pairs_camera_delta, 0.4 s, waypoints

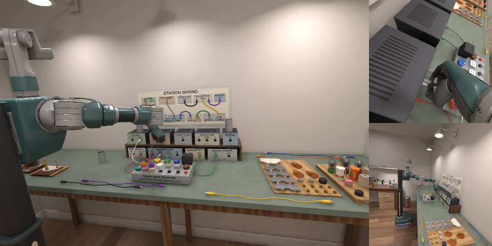R -191 138 1257, -19 84 52, 93 32 -17, 0, tips 17 37 106, 18 57 109, 6 45 63, -10 44 56, -22 42 51. Base. Camera 529, -6 -98 -21

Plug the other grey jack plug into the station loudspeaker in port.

position x=+0 y=-3 z=+5 rotation rx=+0.4 ry=-0.3 rz=-0.1 thumb thumb_x=+4 thumb_y=+19 thumb_z=-13 index index_x=+5 index_y=-22 index_z=-16 middle middle_x=+0 middle_y=+0 middle_z=+0 ring ring_x=+0 ring_y=+0 ring_z=+0 little little_x=+1 little_y=+0 little_z=-1 | base forward=+0 left=+0 turn_left=+0.0
